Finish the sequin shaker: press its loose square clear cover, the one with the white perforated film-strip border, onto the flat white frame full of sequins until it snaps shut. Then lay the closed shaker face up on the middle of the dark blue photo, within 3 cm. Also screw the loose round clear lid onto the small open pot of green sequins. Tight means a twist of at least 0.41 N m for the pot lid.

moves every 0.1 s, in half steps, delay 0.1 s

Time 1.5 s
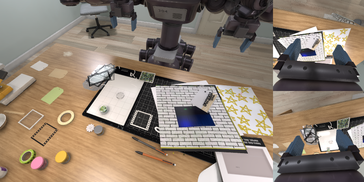C551 R482571412500600500593499464094e408544454 L593577370500600501593500463094e676552386

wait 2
L497502497501500502500
L492504493502498504500
L487506486503498505500
L482508480503496507500e488510488
L476510476504496509500e487510486
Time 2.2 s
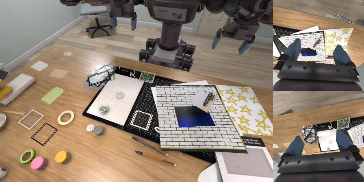C551 R482571412500600500593499464094e408544454 L591578368497600502593504464094e675554385

L468512473505496511500e483518482
L462516469506496513500e476526476
L456520465506496513500e472524473
L451522461506494513500e467522471
L444520460506494513500e462520469
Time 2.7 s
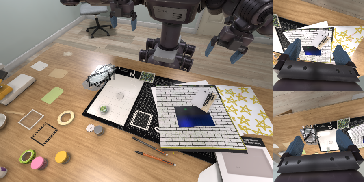C551 R482571412500600500593499464094e408545454 L581582359486599507594515468094e669560379

L438522460505496511500e456518465
L431526459503498512500e448516462
L424530458502498510500e443514462
L418530461502496508500e436508461
L415526464e431500461
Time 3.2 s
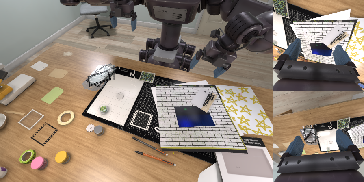C551 R482571412500600500593500464094e408545454 L562589348477597511593525472094e656565369

L413528465499500503500e428494463
L413528463496500502500e427488465
L414526467492500502500e426482468
L416522470490500498500e423476472
L420520469488500497500e423472476
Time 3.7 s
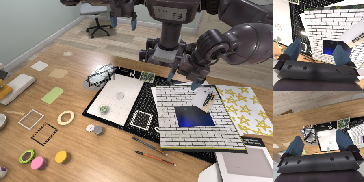C551 R482571412500600500593500464094e408544454 L538596339476597508592526472094e636563359

L424516469485502496500e425466480
L430512468482502495500e427462485
L437508467482500495500e431460490
L444500469482500495500e436458494
L452496467480502494500e439458497
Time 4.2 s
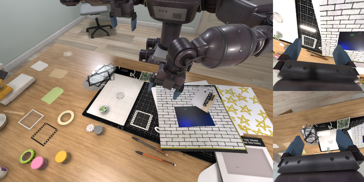C551 R482571412500600500593499464094e408544454 L519600330481598494593516468094e616553354

L458494466480502494500e445458499
L463492468480500494500e453462502
L469488470480500496500e458464504
L475484474483502497500e465468505
L481484478485502496500e469472505
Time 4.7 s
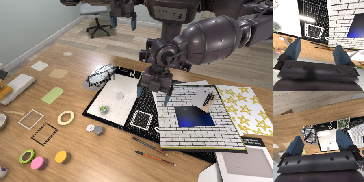C551 R482571412500600500593499464094e408544454 L509597322486596476594505465094e601543354

L486488480489500496500e476478505
L489492485493500499500e484486503
L494494492496500500500e492492502
hold
hold
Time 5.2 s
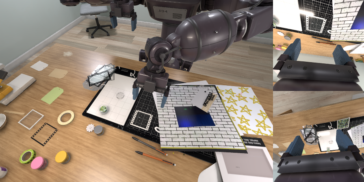C551 R482571412500600500593499464094e408545454 L506595318488594469593500464094e595537355

hold
R500504500e500514496 L500506500e501518497
R499520498502500499500e500564476 L500528500502500499500e508578483
R500542496504500498500e502614453 L500554500e511640471
R498554492e505636443 L502568495503500497500e509668472
R498544496e510624445 L502544495499500498500e502656479
